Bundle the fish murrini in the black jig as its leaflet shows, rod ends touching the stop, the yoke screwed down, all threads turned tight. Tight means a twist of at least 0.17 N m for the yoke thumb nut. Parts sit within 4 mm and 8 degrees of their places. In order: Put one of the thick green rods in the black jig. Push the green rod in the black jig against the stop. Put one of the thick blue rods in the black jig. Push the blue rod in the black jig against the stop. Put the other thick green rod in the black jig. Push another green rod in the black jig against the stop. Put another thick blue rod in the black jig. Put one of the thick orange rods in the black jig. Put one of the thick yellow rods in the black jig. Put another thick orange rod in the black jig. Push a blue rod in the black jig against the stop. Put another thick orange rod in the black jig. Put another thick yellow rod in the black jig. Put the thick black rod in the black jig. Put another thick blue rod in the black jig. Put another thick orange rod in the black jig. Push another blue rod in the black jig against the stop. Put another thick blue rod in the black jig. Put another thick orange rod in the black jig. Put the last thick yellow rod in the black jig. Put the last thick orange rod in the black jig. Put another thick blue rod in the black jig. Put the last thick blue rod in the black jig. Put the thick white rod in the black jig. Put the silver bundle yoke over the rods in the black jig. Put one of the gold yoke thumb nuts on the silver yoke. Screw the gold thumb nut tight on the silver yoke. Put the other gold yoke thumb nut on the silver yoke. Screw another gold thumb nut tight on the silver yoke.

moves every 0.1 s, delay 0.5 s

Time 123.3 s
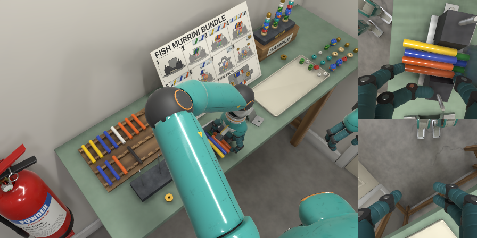C555 R616693363500600500401500489050t500466646i512533647m488533647e689643351 L540723381500600501429499570055t500566647i512473648m488515623e493622339

Lt500497502i500494500
Lt500493504i500493500
Li500493499
L500500500500500501500i500495499
Lt500501501i500501500
Lt500507498i500503500
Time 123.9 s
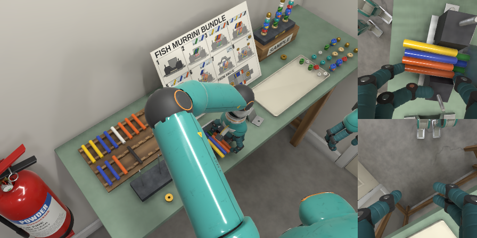C555 R616693363500600500401500489050t500466646i512533647m488533647e689643351 L540724381500600501429499570055t500566647i512473648m488515623e493623339

Lt500514495
Lt500515494
hold
Lt500510495
Lt500507496
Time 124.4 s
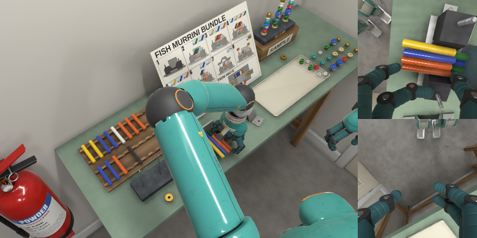C555 R616693363500600500401500489050t500466646i512533647m488533647e689643351 L540723381498600502429498570057t500565649i512467647m488515623e494622339

Lt500505497
L498499502502499501500t500506496
L500497500507499506500t500507496
L501495497513500511500t500508496
L503494494518500515500t500507497
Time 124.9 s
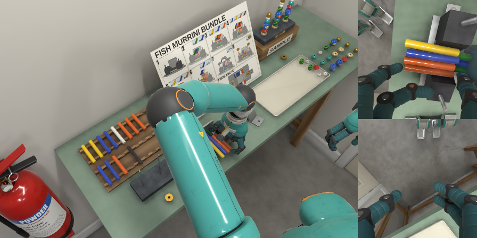C555 R617693363500600500401500489050t500466646i512533647m488533647e689643351 L541724381499600501429499571065t500574646i512469647m488515623e494623339

L503495491520500516500t500501500e534478503
L502496491519500516500t500497502e527493506
L500497492517500515500t500494503e518507509
L500497497512500509500t500495502e507509506
L499499501
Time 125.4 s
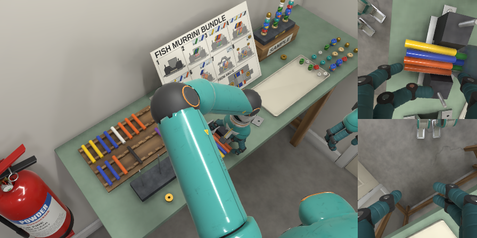C555 R616693363500600500401500489050t500466646i512533647m488533647e689643351 L541722380488598514430482569067t500576644i512469647m488515623e502615339

L494500508t500498500i500500499e492504500
L489501513
L489500514
L491499511
L495500505t500502500
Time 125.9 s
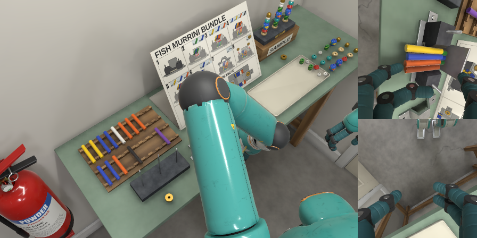C555 R616693363500600500401500489050t500466646i512533647m488533647e689643351 L541720377468585542438448559064t500573646i512469647m488515623e509615342

hold
L505500493
L512500486i500500501
L514500484t500499500
L509500486t500498500
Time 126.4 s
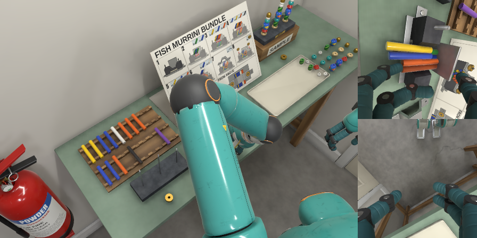C555 R616693363500600500401500489050t500466646i512533647m488533647e689643351 L537720383468585541438448559063t500572646i512469646m488515623e505616342

L498501486
L488501487i500500499
L487500492e483504496
L490500498e484507497
L491500507t500502500
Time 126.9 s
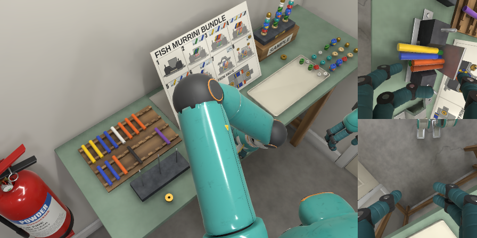C555 R616693363500600500401500489050t500466646i512533647m488533647e689643351 L541720377468585541438448559064t500573646i512468647m488515623e508616342

L489500514
L489501514
L491500511
L495499507t500499500
Lt500498500
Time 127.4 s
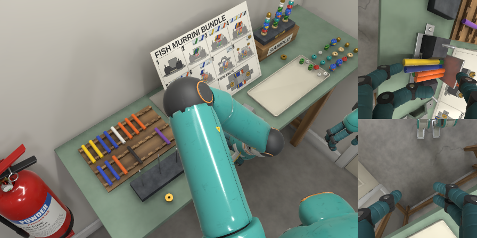C555 R616693363500600500401500489050t500466646i512533647m488533647e689643351 L536720374468585541438448559063t500572646i512469646m488515623e501618340

L503500496i500501500
L507500491i500502501
L506500493
Li500501500
Li500500499
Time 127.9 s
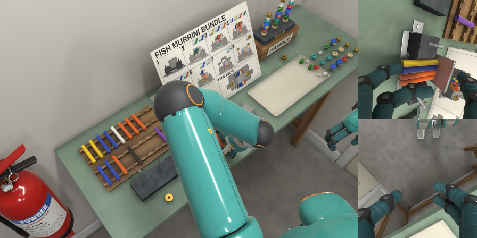C555 R616693363500600500401500489050t500466646i512533647m488533647e689643351 L532720380468585541438448559065t500573646i512468646m488515623e498618339

Li500499500
L500498500t500501500i500499500
L500488500t500502500
L499476500e496482490
L492469502498500499500e488477483
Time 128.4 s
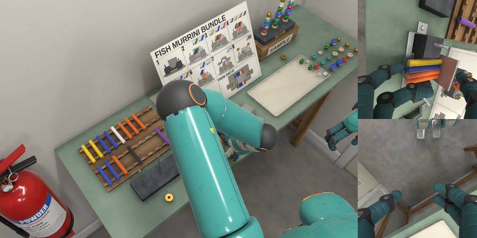C555 R616693363500600500401500489050t500466646i512533647m488533647e689643351 L534720377468585542438448559063t500572646i512470646m488515623e499618340

L483468506497500498500e478480478
L468482512495500496500t500499500e468491476
L455498516493500494500e464504478
L450507518493500494500t500498500e465510480
L449509518493500494500e469513483
L450507516493500494500e473514484
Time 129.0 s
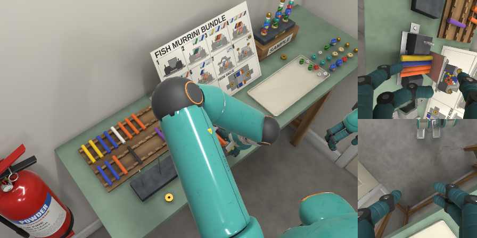C555 R617693363500600500401500489050t500466646i512533647m488533647e689643351 L532711377468586541438449559065t500574646i512469647m488515623e496612336

L449509511492500494500e476515485
L448508502492501493500t500501500e477512482
L449510491492501493500
L453510479493500494500t500501500
L457507471493500494500t500501500
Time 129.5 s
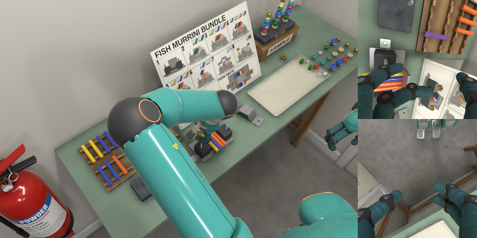C555 R616693363500600500401500489050t500466646i512533647m488533647e689643351 L506709387478593529433464565063t500572646i512469647m488515623e475615322

L460508466492500494500
L462508464493500495500
L464509465493501495500
L466509467493501495500t500499500
L474512476495500496500
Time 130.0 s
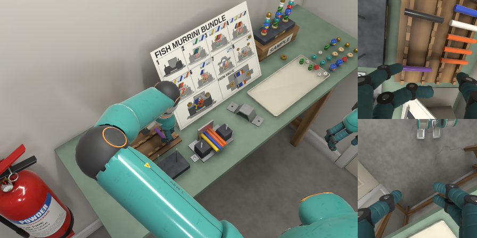C555 R616693364500600500401500489050t500466646i512533647m488533647e689643351 L479714383489598514430482569064t500573646i512469647m488515623e462621309

L484515485497500498500t500499500
L493510494498500499500t500499500
hold
L500500500
Lt500501500
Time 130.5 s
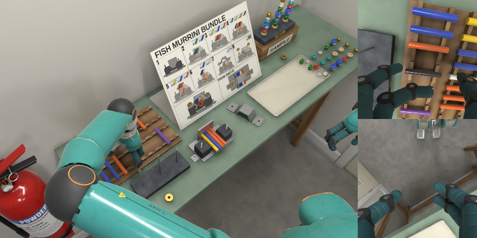C555 R616693363500600500401500489050t500466646i512533647m488533647e689643351 L459719364499600501429499571064t500573646i512469647m488515623e454626296

L500501500
L501506499t500501500
L502510498t500501500
L501512498
L500511500
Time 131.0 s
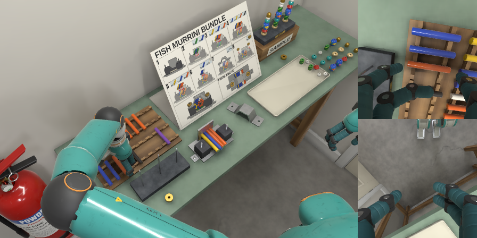C555 R616693363500600500401500489050t500466646i512533647m488533647e689643351 L456722361501600499429501571063t500572646i512469647m488515623e454627296

hold
L500502500t500499500
hold
Lt500499500
Lt500499500
